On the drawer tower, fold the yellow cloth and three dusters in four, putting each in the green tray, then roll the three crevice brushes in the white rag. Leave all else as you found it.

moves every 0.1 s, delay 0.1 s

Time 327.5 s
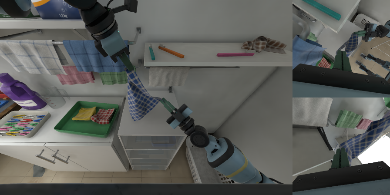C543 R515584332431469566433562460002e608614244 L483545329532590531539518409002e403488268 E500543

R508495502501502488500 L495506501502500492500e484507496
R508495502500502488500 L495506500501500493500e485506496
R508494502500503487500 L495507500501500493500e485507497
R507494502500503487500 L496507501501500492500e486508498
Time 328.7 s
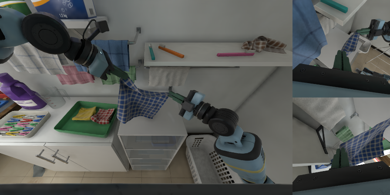C543 R524576334431507572473590465002e599619246 L478554330559571537544510411002e385500264 E500543

R503493500498501488500e503491521 L498508501501500493500
R503493500497501487500e504488522 L498508501502500493500
R503492500498502487500e506484523 L497507502502500492500
R503493500497502488500e506484523 L497508502501500492500
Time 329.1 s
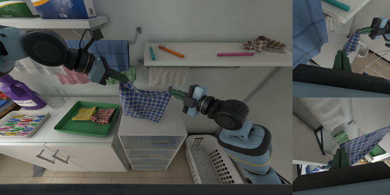C543 R525573334435522573490592463002e600615254 L477557330567564539545507411002e380505264 E500543

R503494500497502488500 L498508503501500493500
R502492499497502487500 L498507503502499493500
R502493499497502487500 L498508503502499493500
R502492499497501487500 L499508503501500492500
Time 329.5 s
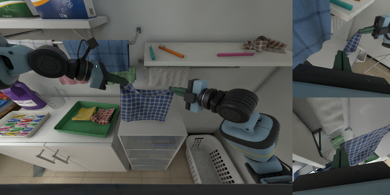C543 R526570334443536574506591460002e602607264 L476561331573555540546504411002e376511265 E500543

R502492500497501487500 L499509503501500492500
R501493500498501488500 L499508503501500493500
R501494499498501490500 L499507503501500494500
R501495499498501492500 L499506502501500495500
